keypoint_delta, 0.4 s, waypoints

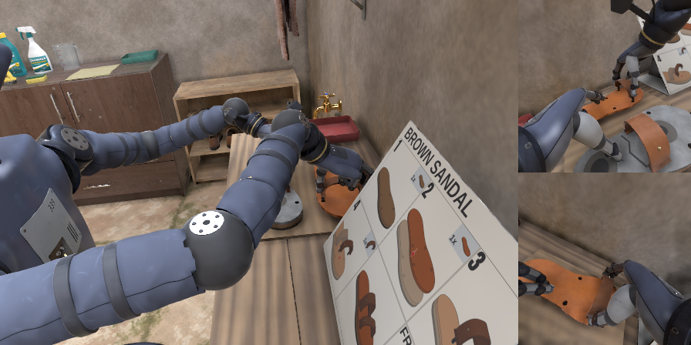R 133 452 690, 2 96 27, 100 -2 2, 82, tips 15 -2 125, 24 95 125, 6 96 125, -10 42 56, -22 42 51. L 37 456 794, 23 84 -49, -94 32 10, 96, tips 15 12 123, 23 -106 124, 6 -106 125, -10 -40 66, -22 -39 59. Camera 518, -6 50 86, 99 12 0

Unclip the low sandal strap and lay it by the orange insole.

R502508504515500499484501500t502538497i499479500m499482499r500500500l501499501 L499517501504501501502496499t483507495i499500500m500500500r500500500l500500501
